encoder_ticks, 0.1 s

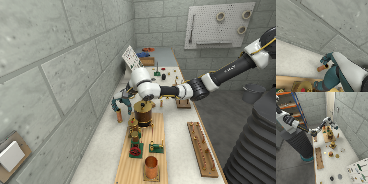R joints 25 36 86 3 -89 51, 495 -547 158, 1 -1 -100, 50 -87 2, 65, tips 15 7 124, 24 87 126, 6 87 125, -10 40 66, -22 39 60. Torso joints 450. Base. Camera 701 -40 592, -44 -73 -52, -84 54 -6
2338,2454,3025,2086,1032,2632,65,15,7,124,24,87,126,6,87,125,-10,40,66,-22,39,60,450,0,0,2048

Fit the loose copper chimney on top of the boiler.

2354,2496,2908,2108,1109,2649,65,15,7,124,24,88,125,6,87,125,-10,40,66,-21,39,60,450,0,0,2048
